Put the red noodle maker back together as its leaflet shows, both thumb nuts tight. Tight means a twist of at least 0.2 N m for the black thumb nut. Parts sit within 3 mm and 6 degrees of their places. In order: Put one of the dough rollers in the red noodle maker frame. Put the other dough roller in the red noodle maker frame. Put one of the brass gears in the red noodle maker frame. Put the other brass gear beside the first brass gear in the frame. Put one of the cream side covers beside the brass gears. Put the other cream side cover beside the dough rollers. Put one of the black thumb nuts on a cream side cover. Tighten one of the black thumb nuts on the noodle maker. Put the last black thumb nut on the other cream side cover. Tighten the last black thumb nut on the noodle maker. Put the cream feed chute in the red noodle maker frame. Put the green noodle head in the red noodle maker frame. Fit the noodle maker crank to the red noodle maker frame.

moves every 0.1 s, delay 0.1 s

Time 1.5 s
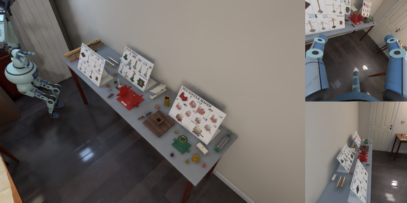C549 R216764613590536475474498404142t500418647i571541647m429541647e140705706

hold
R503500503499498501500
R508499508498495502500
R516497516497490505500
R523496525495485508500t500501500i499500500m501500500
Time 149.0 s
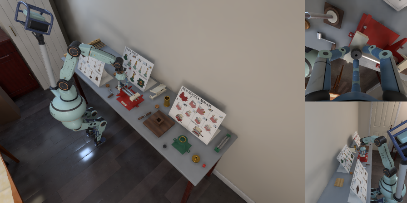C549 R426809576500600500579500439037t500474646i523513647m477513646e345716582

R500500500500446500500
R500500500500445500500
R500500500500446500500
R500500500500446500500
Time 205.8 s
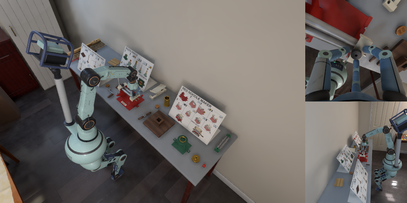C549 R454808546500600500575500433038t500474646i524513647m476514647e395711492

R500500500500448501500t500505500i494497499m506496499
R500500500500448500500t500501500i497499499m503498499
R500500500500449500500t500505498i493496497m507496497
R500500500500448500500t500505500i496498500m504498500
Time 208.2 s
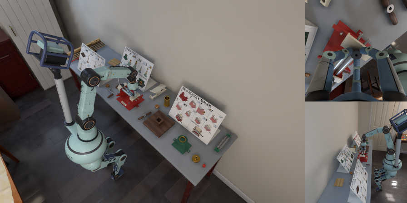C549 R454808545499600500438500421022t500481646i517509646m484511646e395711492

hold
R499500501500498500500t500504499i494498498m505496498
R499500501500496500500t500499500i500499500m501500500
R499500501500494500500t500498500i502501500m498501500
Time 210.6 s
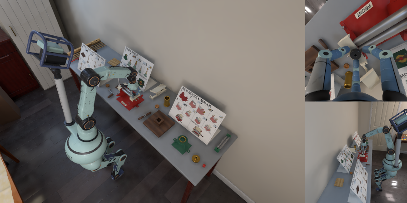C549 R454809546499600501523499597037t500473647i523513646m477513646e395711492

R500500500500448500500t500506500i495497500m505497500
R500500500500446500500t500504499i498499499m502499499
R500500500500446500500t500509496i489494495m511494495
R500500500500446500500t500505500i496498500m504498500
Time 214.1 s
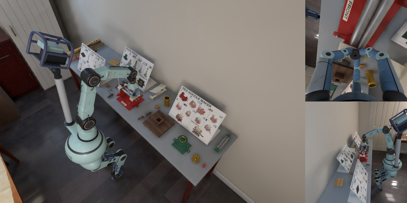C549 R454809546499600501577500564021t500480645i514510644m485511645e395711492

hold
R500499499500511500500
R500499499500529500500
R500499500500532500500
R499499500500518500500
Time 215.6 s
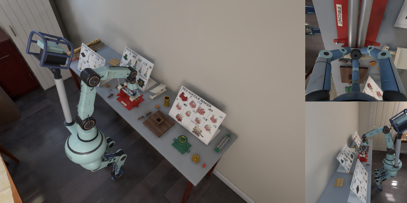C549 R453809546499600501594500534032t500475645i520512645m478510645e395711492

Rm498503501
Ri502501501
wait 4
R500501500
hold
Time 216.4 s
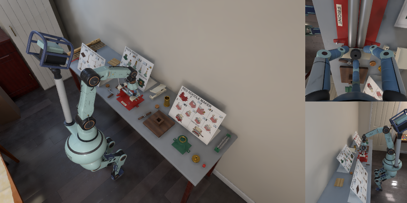C549 R454809546499600501594500533042t500471646i525515647m475514646e395711492

hold
hold
R500497500
R500492500
R501486500500498499500
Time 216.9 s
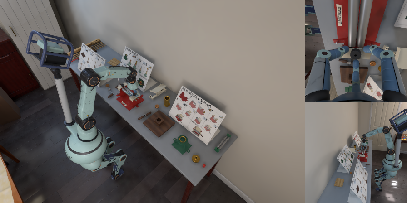C549 R454808546499600501594500534042t500471646i525515647m475514646e395711492

R501481500501495498500t500493500i506503500m495504500
R502477502503489497500t500481500i516509500m484510500
R503477504503482495500t500471500i525514500m475515500
R506481506503476493500t500466500i532518500m468518500
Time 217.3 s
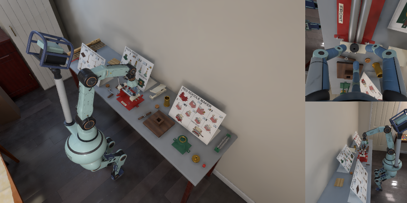C549 R454799546503600504589496545062t500460647i533520647m467519647e392709489

R508484509504470492500t500463499i530517500m470517500
R510490511503467491500t500474500
R512495512501467490500t500488500i513508499m486508499
R513499514500467490500t500496500
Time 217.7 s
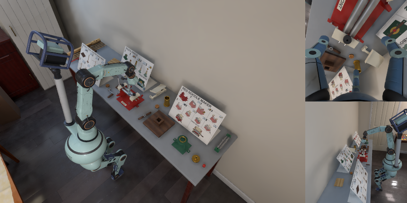C549 R459793551512598512559483579139t500419647i566538647m434538647e389708486

R514502516499466490500t500498499
R514503516498466490500t500498500
R515505516497466490500t500501500
R516506518497467489500t500501500
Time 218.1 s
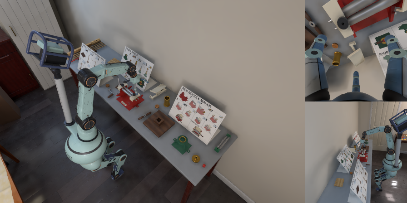C549 R465794558519596518508480598142t500417646i571541647m429541647e391709489

R517507519497467488500t500501500
R517507519496468488500
R518506520496468488500
R517505519496472489500
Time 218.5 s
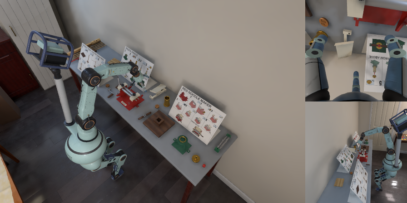C549 R473797566526594524457488590142t500418647i571541647m429541647e396711493

R515504517497477489500
R511503513498483492500
R507501508498490495500
R504501503499495497500
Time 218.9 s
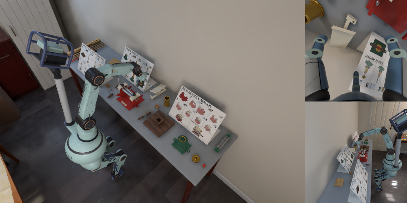C549 R479798573530591529430500572142t500418647i571541647m429541647e400714497

hold
hold
hold
hold
B506495499
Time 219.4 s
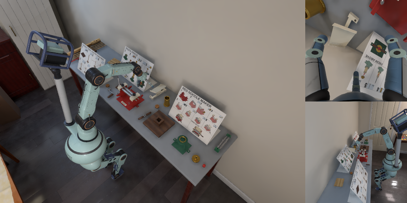C549 R479799573531591529428502570142t500418647i571541647m429541647e401715498

B514487499
B522479498
B526476498
B525477498
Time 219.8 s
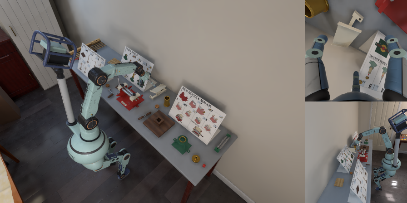C549 R487798573531591529429502570142t500418647i571541647m429541647e408715498

R499500501 B519483498
B508492499
hold
hold
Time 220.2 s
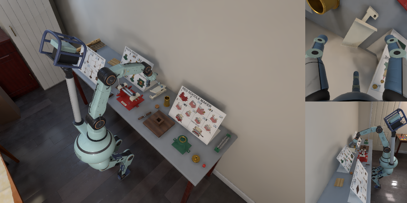C549 R500799573530591529429501570142t500418647i571541647m429541647e420715498

hold
hold
hold
hold
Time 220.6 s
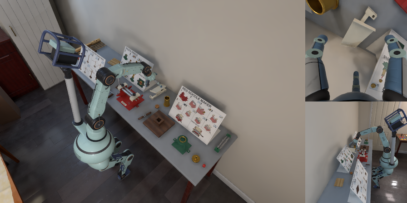C549 R498799573531591529429502570142t500418647i571541647m429541647e419715498

R501502502498500501500
R504504504495500502500
R506506506491500504500
R507508508488501505500
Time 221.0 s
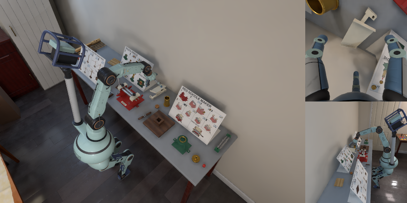C549 R499799574529592526429503570142t500418647i571541647m429541647e421716500

R508510509485503504500
R509511509482504504500
R510510509481505503500
R509510509483505501500
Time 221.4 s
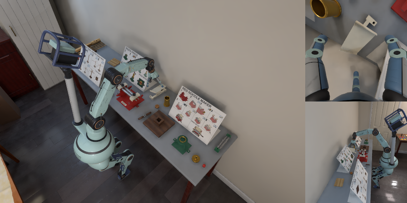C549 R502804577523597503431514571142t500418647i571541647m429541647e430727512

R506509507486506500500
R504508506489506499500
R503506504493504499500
R502504503496502499500
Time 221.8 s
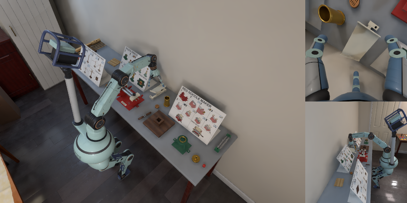C549 R505807579521596480436529572142t500418647i571541647m429541647e437742525

R501502501498501500500
hold
hold
hold
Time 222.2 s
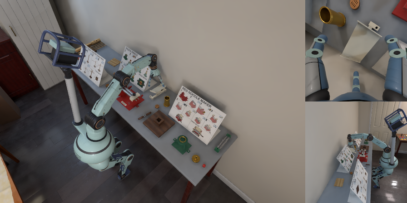C549 R505809580521595476438532572142t500418647i571541647m429541647e438747527

Rt500498499i502501499m499501499
Rt500491495i508504495m493504495
Rt500481488i517509489m484509489
Rt500477483i521512484m479512484
Rt500480485i518511486m481511486
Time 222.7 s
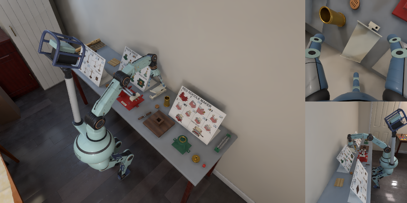C549 R505809580521595476438532572142t500410642i577545643m423544643e438746527

Rt500489490
Rt500496496i505503495
hold
hold
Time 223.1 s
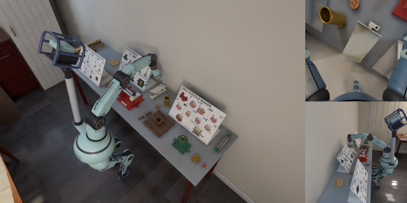C549 R505809580521595476438532572142t500391627i595555629m404555629e438746527

R501503499t500512510i489493508m512493508
R502508498i489493508
R503514497t500511509i489494508
R504519496t500506504i497498502
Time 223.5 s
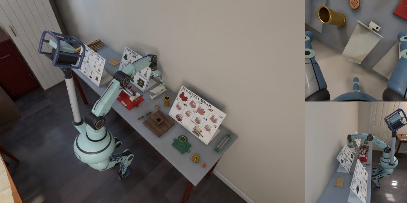C549 R506811579521595476438532572142t500401636i586549636m414549636e438746527

R504523495t500501500i499499501m503499502
R504523494t500503502i495497503m507496505
R504519495t500499499i499500500m501500500
R503514496t500504503i494497504m505497503
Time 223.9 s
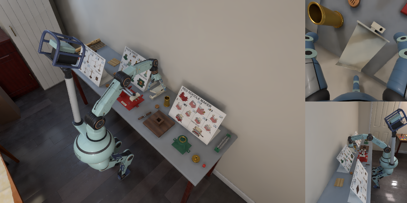C549 R508821577521595476438532572142t500405638i582547639m419547639e439747526

R502509498t500499499i502501499m499501499
R501505499t500503502i497498502m504497503
Rt500499500i502501499m497501499
hold
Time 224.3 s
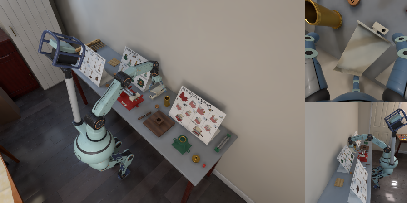C549 R509824576521595476438532572142t500406639i580546640m421546640e440748526

R500500500m497502498
hold
Rt500508505i496497504m506497505
Rt500514508i490494507m510494507
Rt500513507i490494507m511494507
Rt500510504i489494505m512493505
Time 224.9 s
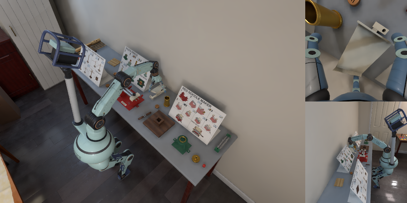C549 R509824576521595476438532572142t500411643i579545642m422545642e440748526

Rt500506501i500501500m501500500
Rt500504500
Rt500503499m499503499
Rt500504500i499501500
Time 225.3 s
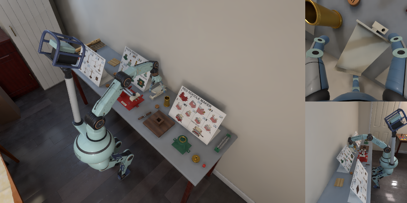C549 R509824576521595476438532572142t500422647i577543643m424542644e440748526

Rt500509500
Rt500509500
Rt500507500
Rt500504500
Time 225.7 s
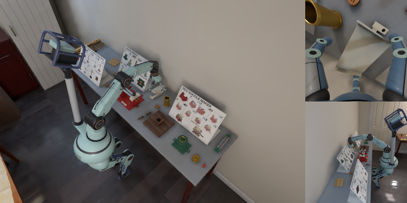C549 R509824576521595476438532572142t500431647i577544643m424544643e440748526

Rt500503500
hold
Rt500502500
Rt500502500
Rt500502500
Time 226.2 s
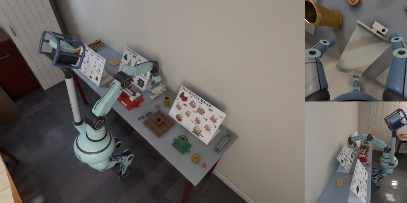C549 R509824576521595476438532572142t500437647i577544643m424544643e440748526

Rt500499500i498500501
Rt500496501i490495504m508496503
Rt500505502i479489507m520489507
Rt500517502i467482509m532482509
Rt500520501i465482508m534482508
Rm534486507
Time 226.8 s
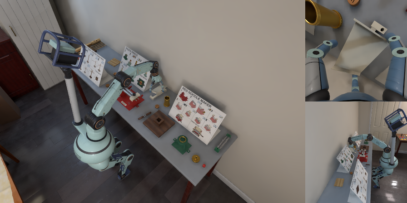C549 R509824576521595476438531572126t500450649i573533646m426533646e440748526

Ri466489506m534490506
Ri465491506
Rt500502500
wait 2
R500496500
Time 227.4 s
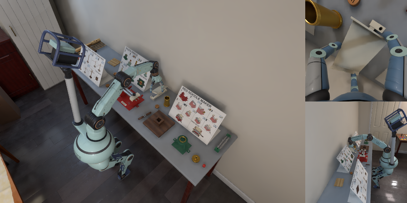C549 R509824576521595476438532572123t500452649i573531646m426532646e440748526

R500491500i465492506
R498482502
R496474505500500499500
R494464508501499499500
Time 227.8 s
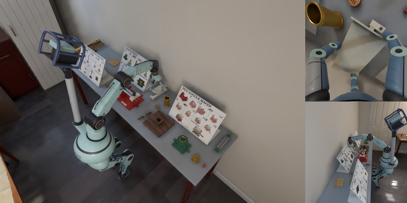C549 R508819577521595476438532572123t500452649i573532646m426532646e439746526

R493456508502498498500
R493449505504496497500
R492447503505494497500
R490446500505491497500
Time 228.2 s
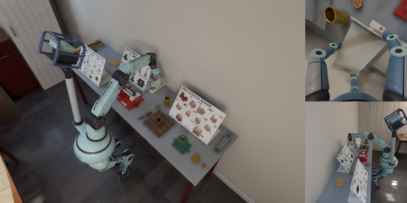C549 R506802580524595480436531571123t500452649i573532646m426532646e436741524

R489447498505489496500
R485448497505486496500
R480450497505483496500
R474456496503479496500i465493506
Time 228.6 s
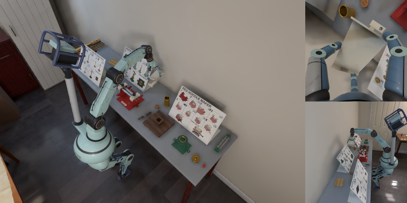C549 R501778580532594493427530561123t500452649i573532646m426532646e427728516

R468462496501474497500
R462472495500470497500m535492506
R458483494498467497500
R456496494496466498500
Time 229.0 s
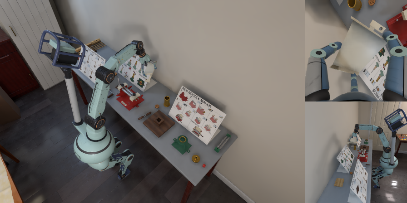C549 R487762579537592510410533530123t500452649i573532646m426532646e414714502

R455507495494465498500
R455518495493464498500
R458527495492465499500
R464535495492468500500i464493506
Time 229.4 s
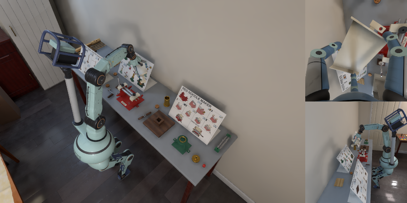C549 R467764577533592521410537478123t500452649i573532646m426532646e403707488

R471539496493472500500
R481538497494480500500m535493506
R488535499495487501500
R494531500497493501500
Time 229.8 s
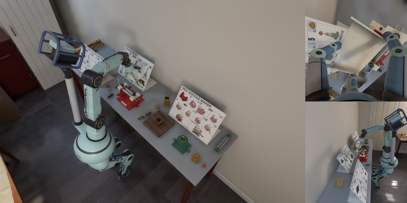C549 R454780575525594523428534440123t500452649i573532646m426532646e400706483

R498526499
R500521499
R500516500
R500512500
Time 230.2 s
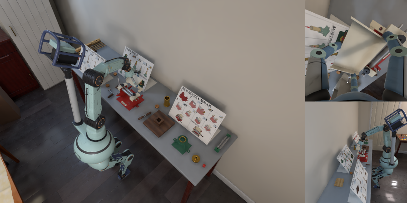C549 R453792574523595522432532434123t500452649i573532646m426532646e402706486

R500508500
hold
hold
hold
